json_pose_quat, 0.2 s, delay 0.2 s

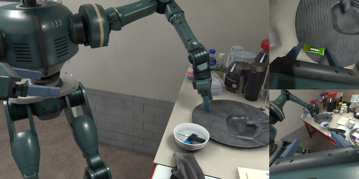R 430 -40 1093, -16 91 -39, 98 19 4, 110. L 341 597 812, 22 23 -95, 71 -71 0, 81. Camera 1022 -90 1376, -79 39 -48, 45 90 0
{"right": {"position": [0.430, -0.040, 1.093], "rotation": [0.417, -0.521, -0.650, -0.364], "gripper": 0.110}, "left": {"position": [0.341, 0.597, 0.812], "rotation": [0.064, -0.912, -0.377, -0.149], "gripper": 0.081}}

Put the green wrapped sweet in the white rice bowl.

{"left": {"position": [0.341, 0.597, 0.815], "gripper": 0.066}}
